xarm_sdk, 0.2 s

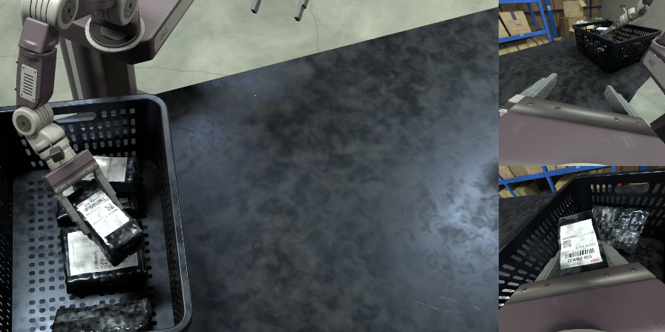R 275 -632 205, 76 -32 -57, -39 -92 0, 79. L 391 53 270, 10 -92 -39, -97 -1 -24, 110. Camera 840 -1253 1711, -18 50 -85, 91 42 5
right.set_servo_cartesian([275.0, -631.7, 204.9, -179.7, -55.1, -23.3])
right.set_gripper_position(607)
left.set_servo_cartesian([390.8, 53.1, 269.7, -147.8, -62.9, -118.8])
left.set_gripper_position(850)

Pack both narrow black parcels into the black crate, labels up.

right.set_servo_cartesian([272.7, -634.1, 154.9, -180.0, -54.2, -23.4])
right.set_gripper_position(572)
left.set_servo_cartesian([390.8, 53.5, 269.6, -147.7, -63.0, -119.0])
